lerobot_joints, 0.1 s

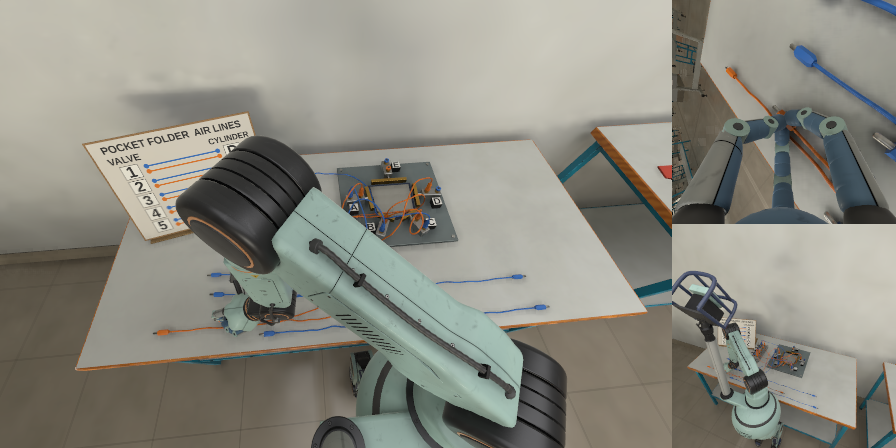R joints -57 53 125 153 44 -5, 189 491 821, 3 71 -70, -2 -70 -71, 1, tips 0 -5 143, 10 3 145, -10 3 145. Torso joints 315. Base. Head -5 60. Camera 35 204 1551, 50 -4 -87, -9 -100 0
{"j1.pos": -56.8, "j2.pos": 53.1, "j3.pos": 124.8, "j4.pos": 152.5, "j5.pos": 43.8, "j6.pos": -5.2, "grip.pos": 1, "thumb_x.pos": 0.0, "thumb_y.pos": -5.0, "thumb_z.pos": 143.2, "index_x.pos": 10.2, "index_y.pos": 3.1, "index_z.pos": 144.8, "middle_x.pos": -9.9, "middle_y.pos": 2.8, "middle_z.pos": 145.0, "t1.pos": 315.3, "forward.pos": 0.0, "left.pos": 0.0, "turn_left.pos": 0.0, "pan.pos": -5.0, "tilt.pos": 59.9}

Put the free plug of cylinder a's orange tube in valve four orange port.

{"j1.pos": -56.9, "j2.pos": 51.2, "j3.pos": 125.7, "j4.pos": 152.1, "j5.pos": 42.8, "j6.pos": -4.5, "grip.pos": 0, "thumb_x.pos": 0.0, "thumb_y.pos": 3.9, "thumb_z.pos": 138.3, "index_x.pos": -7.8, "index_y.pos": -3.8, "index_z.pos": 133.8, "middle_x.pos": 8.1, "middle_y.pos": -4.2, "middle_z.pos": 134.0, "t1.pos": 315.3, "forward.pos": 0.0, "left.pos": 0.2, "turn_left.pos": 0.0, "pan.pos": -5.0, "tilt.pos": 59.9}
